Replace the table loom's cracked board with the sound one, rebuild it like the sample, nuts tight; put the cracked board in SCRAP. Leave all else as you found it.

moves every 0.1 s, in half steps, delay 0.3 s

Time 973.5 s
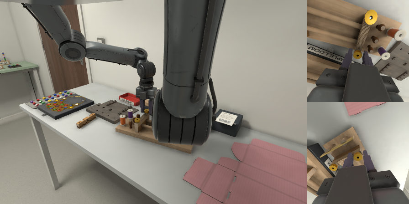C525 R524606405500600500439500421033e511538317 L492606448500600500403500524033e421522429

R501500501500390500500 L501500501501390501500
R500500500499390501500 L500500500501392501500e507526444
R500500500499392501500e519496517 L500500500500392500500
R500500500500392500500 L500500500500390500500
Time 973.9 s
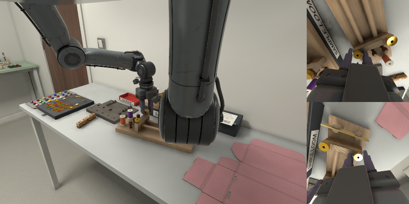C525 R524606406501600500518500402033e513538317 L491606448500600500417500444033e421528419

R500500500500392500500 L501500501503392500500
R499500499499392501500 L500500500503392500500
R497500500499390501500 L500500500500392500500
R500500500500390500500 L501500501500392500500
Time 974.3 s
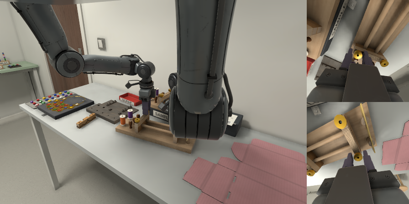C525 R524606406501600500585500448033e518537320 L491606448500600500487500401033e422533407

R501500501500392500500e548484530 L503500500500392500500
R500500500499392501500 L500500500501392499500
R501500501499392501500 L500500500503392500500
R500500500500392500500 L500500500501392501500
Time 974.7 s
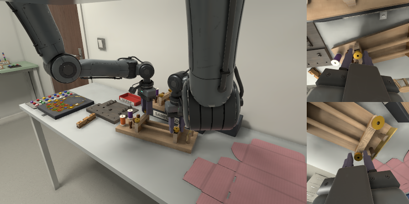C525 R524606405501600501596499529033e524535324 L491606448500600500565500424033e422536397

R500500500500392500500 L500500500500392500500
R500500500499392501500 L500500500500392500500
R500500500499392501500 L500500500500390500500
R500500500500392500500 L501500501501390501500
